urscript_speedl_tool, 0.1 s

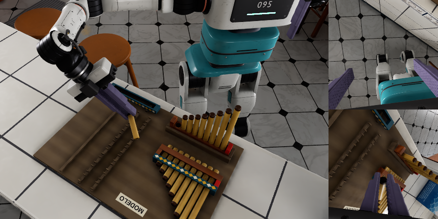R -78 614 487, 63 77 -11, 78 -62 8, 14. L 457 468 692, 0 100 0, -99 0 -17, 128. Base. Camera 1668, 3 77 63, 100 -4 0

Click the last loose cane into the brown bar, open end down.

speedl(in_tool([0.087, 0.164, 0.082, -0.62, 0.05, 2.10]), a=5) # right
rq_move(255) # right
speedl(in_tool([0.000, 0.000, 0.000, 0.00, 0.00, 0.00]), a=5) # left
rq_move(0) # left
set_base([0.000, 0.000, 0.00])
